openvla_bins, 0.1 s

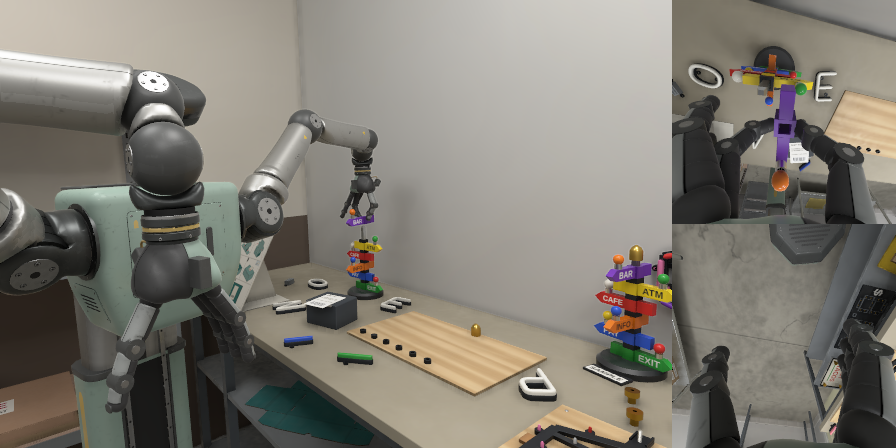R -172 162 497, 4 99 13, 63 -13 77, 126, tips 0 -75 145, 23 74 147, 0 74 147, -23 74 147. L 101 -28 1568, 4 99 12, 69 6 -73, 17, tips 0 19 143, 23 -78 144, 0 -16 145, -23 -89 140. Base. Camera 485, -4 -99 -13

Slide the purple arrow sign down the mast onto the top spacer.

128 128 128 128 128 128 255 128 128 128 128 128 128 128 128 128 128 128 128 128 127 130 128 130 129 4 128 128 128 128 128 128 128 128 128 128 128 128 128 128 128
